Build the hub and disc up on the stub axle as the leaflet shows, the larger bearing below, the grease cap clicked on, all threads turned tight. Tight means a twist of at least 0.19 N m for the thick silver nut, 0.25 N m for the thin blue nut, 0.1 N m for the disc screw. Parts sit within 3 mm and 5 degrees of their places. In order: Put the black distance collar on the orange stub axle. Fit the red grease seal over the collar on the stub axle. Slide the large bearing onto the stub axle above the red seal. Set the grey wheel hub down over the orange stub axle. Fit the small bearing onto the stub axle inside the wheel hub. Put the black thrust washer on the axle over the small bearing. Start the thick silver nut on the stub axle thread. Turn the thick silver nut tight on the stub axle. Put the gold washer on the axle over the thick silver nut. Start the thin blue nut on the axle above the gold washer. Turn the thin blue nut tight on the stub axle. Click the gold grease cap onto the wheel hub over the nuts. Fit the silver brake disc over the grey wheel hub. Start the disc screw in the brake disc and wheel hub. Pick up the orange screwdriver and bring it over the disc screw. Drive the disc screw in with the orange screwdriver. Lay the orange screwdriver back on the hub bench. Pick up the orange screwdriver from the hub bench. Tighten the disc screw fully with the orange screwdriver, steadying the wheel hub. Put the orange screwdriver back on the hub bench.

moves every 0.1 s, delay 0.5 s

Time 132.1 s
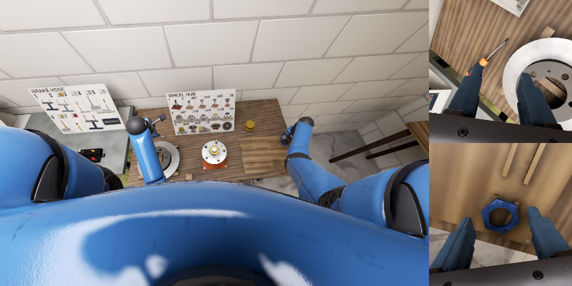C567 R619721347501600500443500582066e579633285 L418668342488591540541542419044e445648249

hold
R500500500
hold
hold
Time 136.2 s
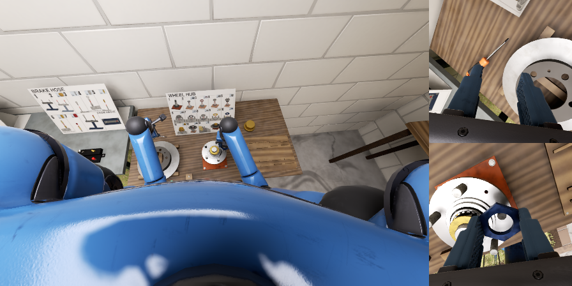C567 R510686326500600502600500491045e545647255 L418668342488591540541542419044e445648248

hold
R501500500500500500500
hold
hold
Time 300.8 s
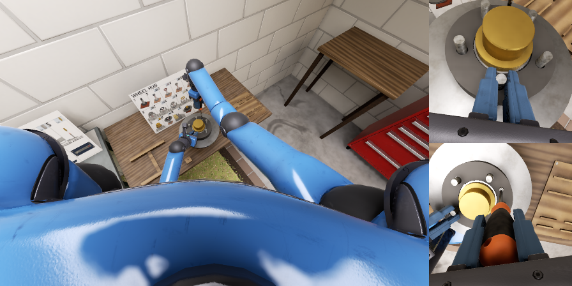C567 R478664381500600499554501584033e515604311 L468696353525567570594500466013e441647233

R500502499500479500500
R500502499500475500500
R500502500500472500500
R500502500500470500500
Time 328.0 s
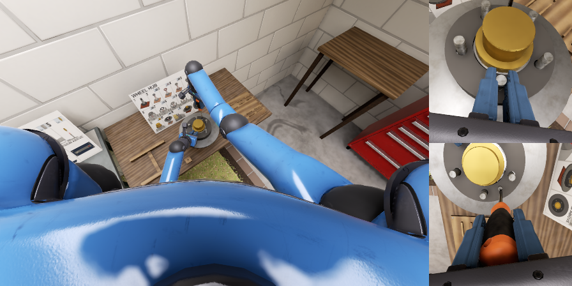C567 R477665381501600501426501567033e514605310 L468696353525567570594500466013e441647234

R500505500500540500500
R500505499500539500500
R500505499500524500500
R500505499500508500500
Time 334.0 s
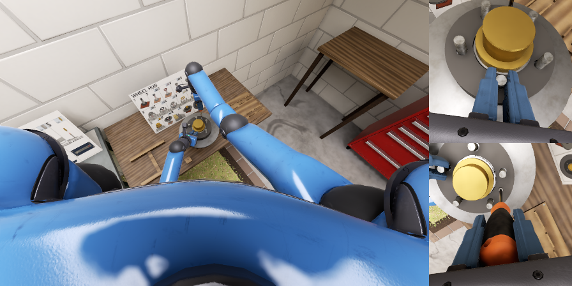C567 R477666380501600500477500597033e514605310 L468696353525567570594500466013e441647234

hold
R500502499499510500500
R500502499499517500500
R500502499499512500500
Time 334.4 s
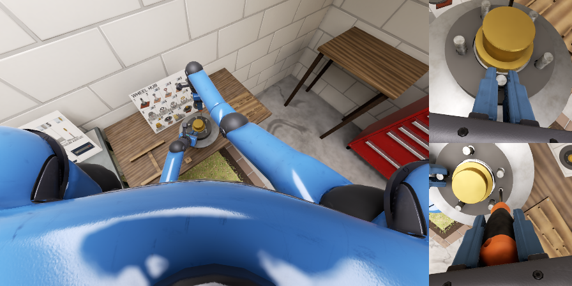C567 R477666381501600500491500600033e514605310 L468696353525567570594500466013e441647234

hold
hold
R500497499499498500500
R500491499499490500500 L499499500500500500517
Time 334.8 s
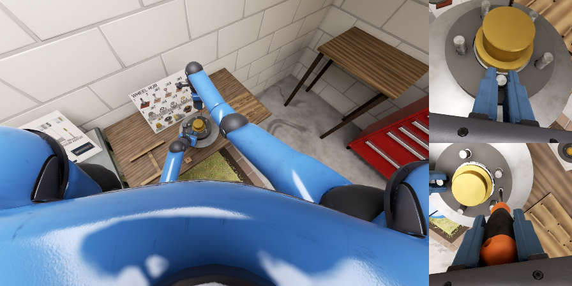C567 R477666381501600500504500600033e514605310 L468696353525567570594500466013e441647234

R500486499500471499500
R499485500500454500500
R499490499500446500500
R500493500500444500500
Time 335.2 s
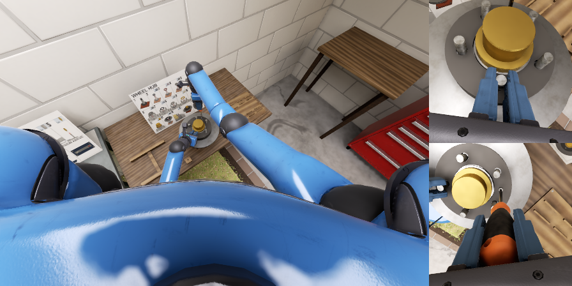C567 R477666381501600500506500600033e514605310 L468696353525567570594500466013e441647234

R500495499500444500500
R501495500500445500500
R501496500500445499500
R500495500500444500500
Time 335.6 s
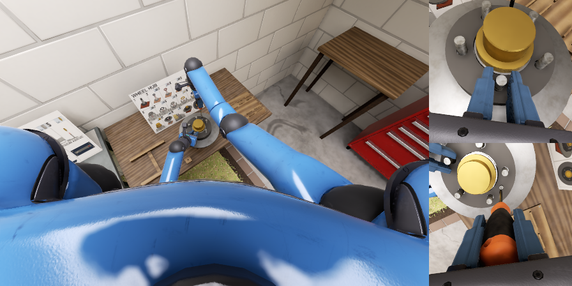C567 R478660380501600500447500585033e515605310 L468696353525567570594500466030e442647234

R499495499500444500500
R500495499500444500500
R500495500500444500500
R501495500500445500500 L500498498500500500504
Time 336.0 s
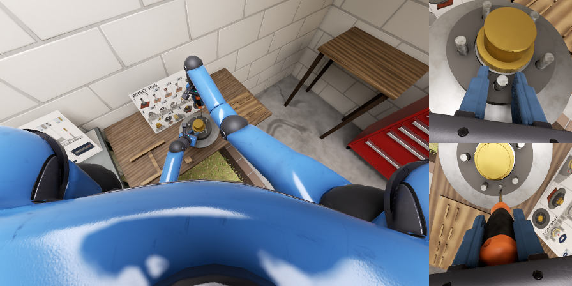C567 R478659380501600501404501526033e515606309 L468696353525567570594500466030e442647234

R500495500500444500500 L498492492
R500495500500444499500 L496484487501500500507
R500495500500445500500 L495476487504501499500
R500495499500444500500 L497470492507501497504
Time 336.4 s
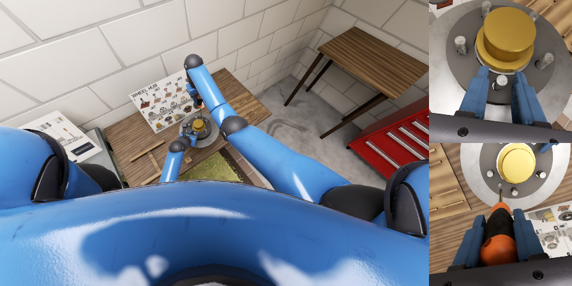C567 R478657380499600502424501436033e515607309 L468696353525567570594500466030e442647234

R500495499500444500500 L501467506514502494500
R500495500500445500500 L506465519520504492505
R501496501500450500500 L506465524522504491500
R501497502500455500500 L506465525522503491500
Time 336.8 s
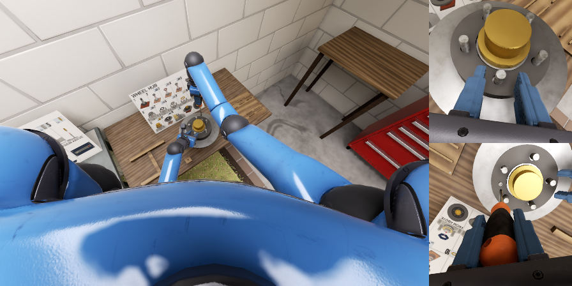C567 R478655380499600501498501400033e515606310 L466689349526565571594500466037e441645228

R500497502500465500500 L506466524521503491500
R500498501500483500500 L506469521520503492500
L506471520518502493500
L508478522514501494500
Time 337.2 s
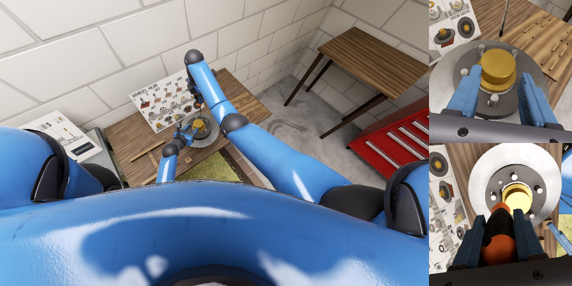C567 R478653380499600500572501431033e515605311 L468674355536541584592499461046e443645226

L510485526509501496500
R500499500 L512492527
L513497526502500500500
L511500522501500500500
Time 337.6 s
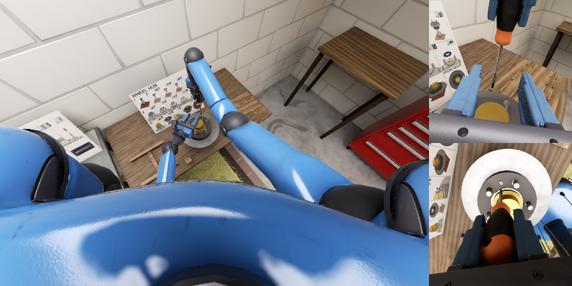C567 R478652381499600499590501457033e515604311 L471661365542510590591500458046e444646233

L509500517500500500460
L505499509500500500460
L502499502500500500460
L500500499
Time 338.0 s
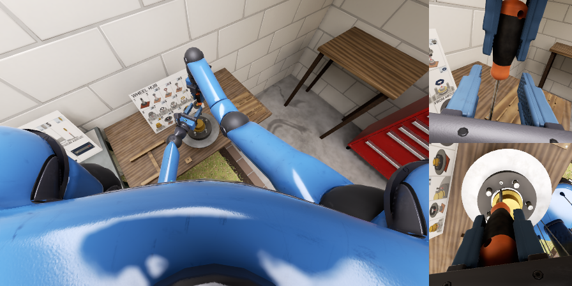C567 R478652381499600499590501457033e515604311 L476657377543500590590500457046e444648244

hold
L500500500500501500466
hold
hold
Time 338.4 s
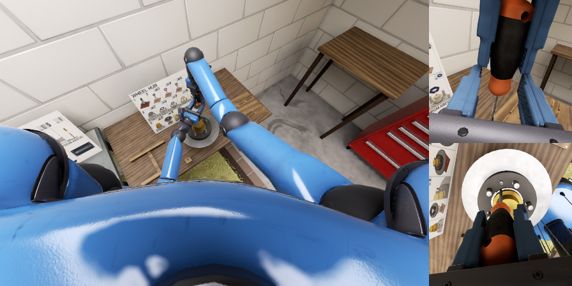C567 R478652381499600499590501457033e515604311 L478657382543500590590500457046e444648249

hold
L500499499500500500500
hold
hold
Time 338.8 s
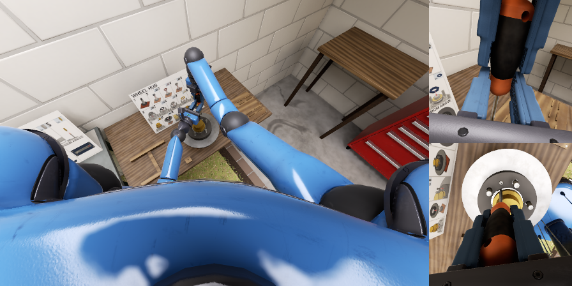C567 R478652381499600499590501456033e515604311 L478657382543500590590500457027e444649250

hold
hold
hold
hold
R500500500500499500527
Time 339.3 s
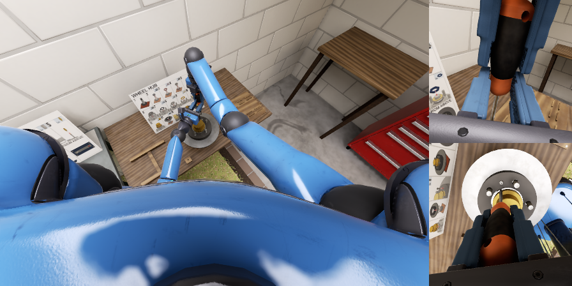C567 R478652381499600499590501456033e515604311 L478657382543500590590500457027e444649250

hold
hold
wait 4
R500499499
hold
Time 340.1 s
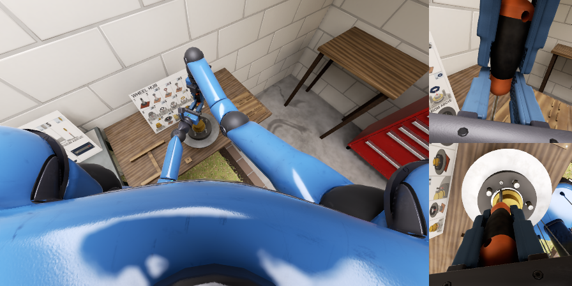C567 R478652381499600499590501457047e515604311 L478657382543500590590500457027e444649250

hold
R503491506 L496498490
R508482510501501500500 L489497481500500502500
R522482505504504500500 L477501479502499513500
R535489495506507499500 L467506480504499525500
R544499486508509499500 L463511485504500533500
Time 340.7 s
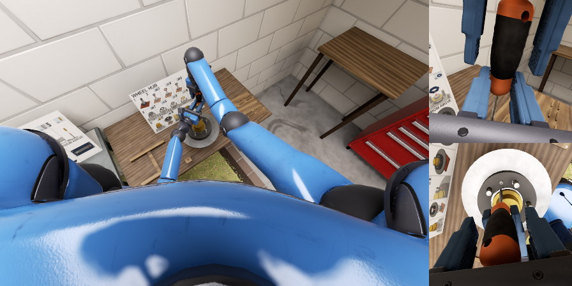C567 R478652381499600499590501457060e515604311 L478657382543500590590500457027e444649250

R547507479509510499500 L462514490504500537500
R549512476510511499500 L460515492504502540500
R550512475510512499500 L458516492503504541500
R551512475510512500500 L457516492502506541500
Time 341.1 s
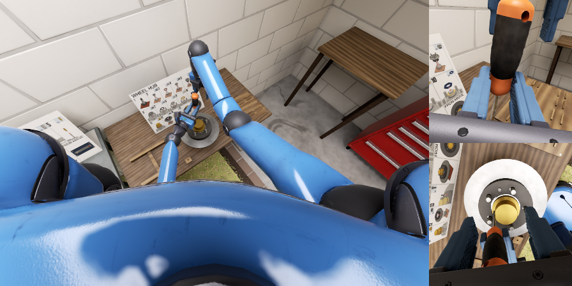C567 R487645382499600504588503452060e520608310 L469658373542506591588519458027e445648240

R551512474510512501500 L456516492502508541500
R551511474510512501500 L456517491501510541500
R552511473509512501500 L457517491500512541500
R552511473507512501500 L458517492500514540500
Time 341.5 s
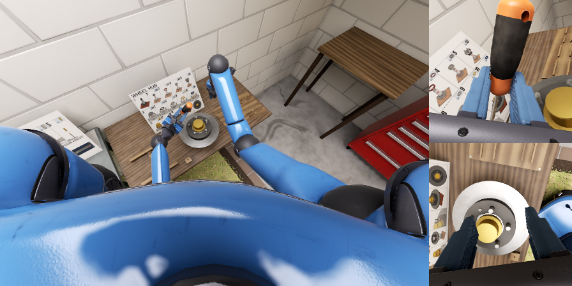C567 R505649374502598518580509441060e528624299 L453663370537522590565563458027e446648238

R551511474506512501500 L458519492499515539500
R551512474504512501500 L458520492498517539500
R550512473503512501500 L459521491496519538500
R550511473502512501500 L459522491496520537500
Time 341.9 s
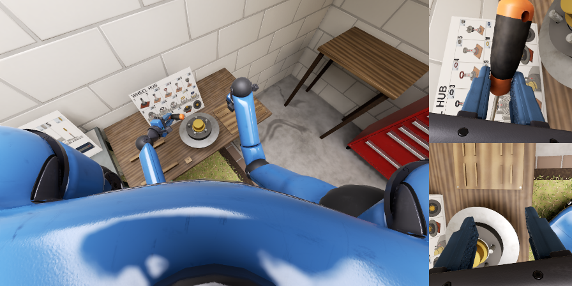C567 R531654361505594534566522428060e543642276 L431672365529542586501590456027e448648243

R551511472501512501500 L459523491496521536500
R551512472501512501500 L461525491494522536500
R551512472501512501500 L462526491493524535500
R550511473501512501500 L462526491492526533500
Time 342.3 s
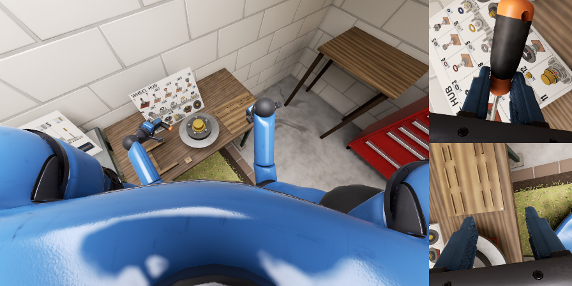C567 R551658351509592539553528420060e549646262 L415680362521557580447575461027e447648248

R548511474501512501500 L461527491491527532500
R539509479501510500500 L462527491490528530500
R527506486501507500500 L462526491489529529500
R515503493 L462526490488530528500
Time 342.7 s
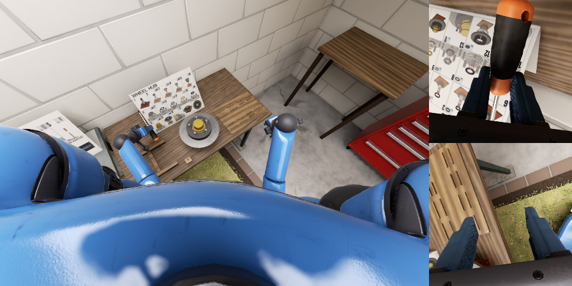C567 R576664336515591539535532412060e552648245 L395692358510573568404525487027e440648257

L462526490487531526500
L462526490486532524500
L462525490485532523500
R500500500 L466525491486530519500
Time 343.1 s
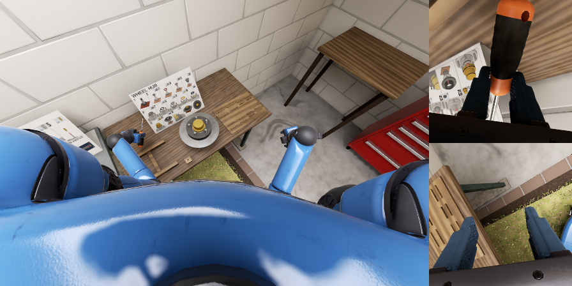C567 R592668327518591538522534409060e550648240 L379703354501583556404485524027e434647262

L472525492487525515500
L482521495492516510500
L493516498497507504500
L499509499
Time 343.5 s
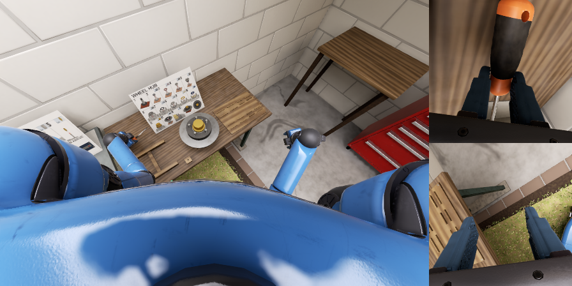C567 R594668326519590538521534408060e550648239 L360717350489592539445462574027e422643273

L501502500
hold
hold
hold
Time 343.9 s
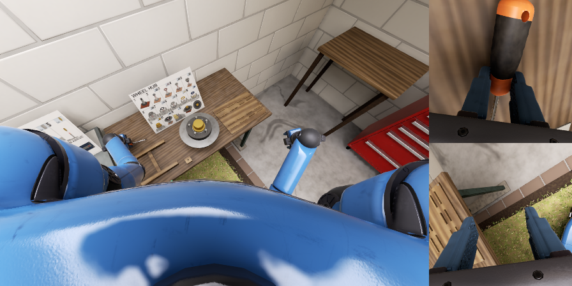C567 R594668326519590538521534408060e550648239 L352726347484594530471466590027e416639279

hold
hold
R501500501
hold
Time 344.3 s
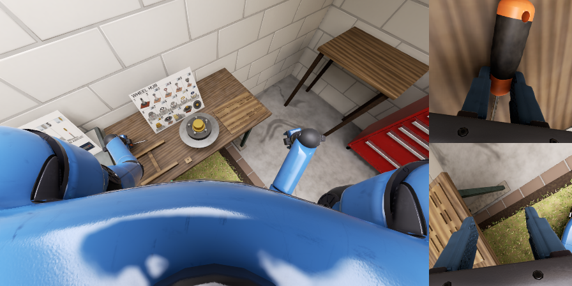C567 R594668326519590538521534408060e550648239 L352727348484594530472466590027e414639280

hold
hold
L501501500500500500513
hold
hold
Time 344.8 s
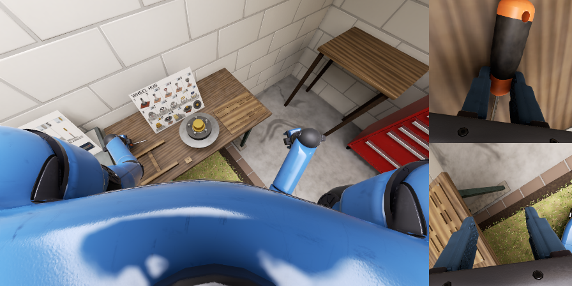C567 R594668326519590538521534408060e550648239 L352727347484594530472466590027e414639280

hold
hold
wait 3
L504495495
L506485491
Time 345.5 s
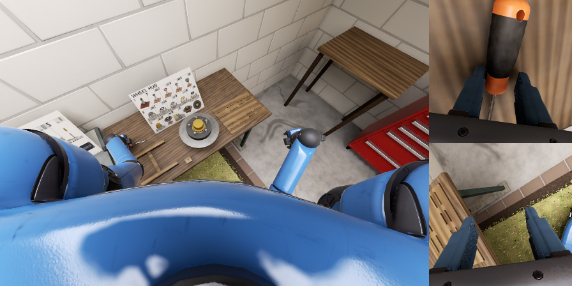C567 R594669326519590538521534408060e550648239 L351726348483594531472466590039e414639280

L506472490
L511465486
L517463482
L522462480
L524462478
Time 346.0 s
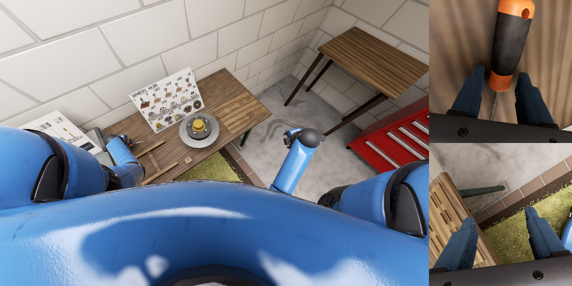C567 R594668326519591538521534408060e550648239 L353723346484594530472466590040e417641277

L524463478
L523464479
L522467480
L517475485
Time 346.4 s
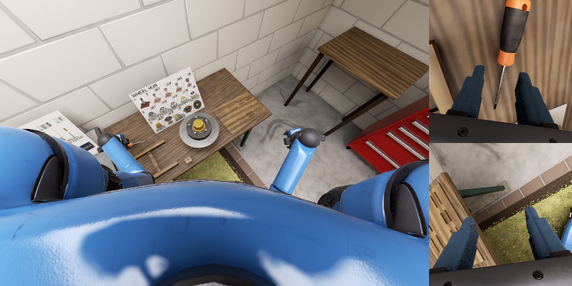C567 R594668326519590538521534408060e550648239 L358709340484594530472466590040e425645270

L511484490
L505492495
L501498499
hold
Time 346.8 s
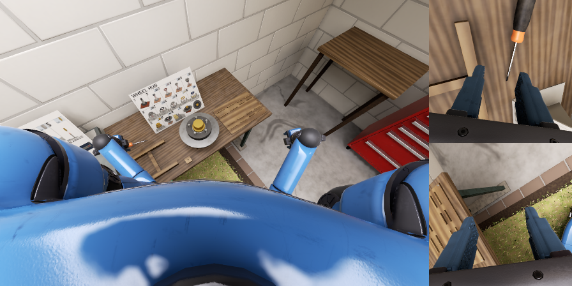C567 R594668326519590538521534408060e550648239 L370691329483594530472466590040e438648258

hold
hold
hold
hold
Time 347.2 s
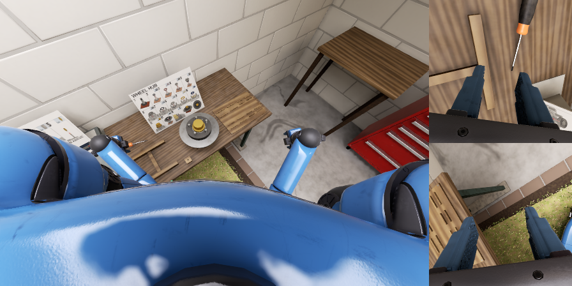C567 R594668326519590538521534408060e550648239 L373687326484594530472466590040e440648255

hold
hold
hold
hold
hold
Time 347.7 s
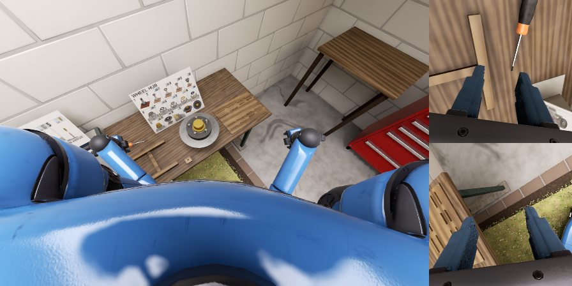C567 R594668326519590538521534408060e550648239 L373687326484594530472466590040e440648256

hold
hold
hold
hold
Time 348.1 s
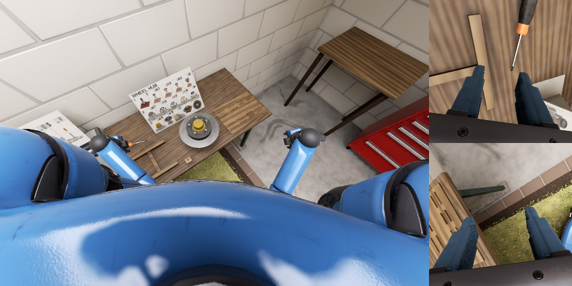C567 R594668326519590538521534408060e550648239 L373687326484594530472466590040e440648256

hold
hold
hold
